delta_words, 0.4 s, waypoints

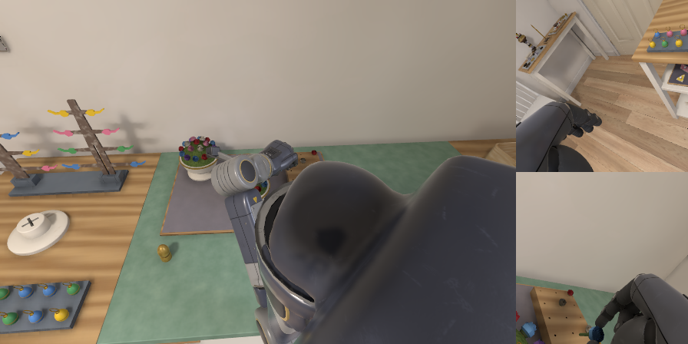R 60 457 510, 26 88 39, 54 -47 70, 7, tips 15 31 124, 15 62 125, 7 44 71, -10 41 63, -21 39 57. L -558 344 -273, 0 100 0, 87 0 -50, 96, tips 15 12 123, 21 -106 124, 4 -106 125, -13 -107 122, -28 -104 102. Base. Head -60 43. Camera 638, 0 68 73, 100 0 0

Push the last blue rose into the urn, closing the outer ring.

R left 69 down 19 near 64 tipaway 13 tipleft 1 close 3t500501499i500498500m500500500r500500500l501500500 L right 0 tipaway 0 B500500500 E501500
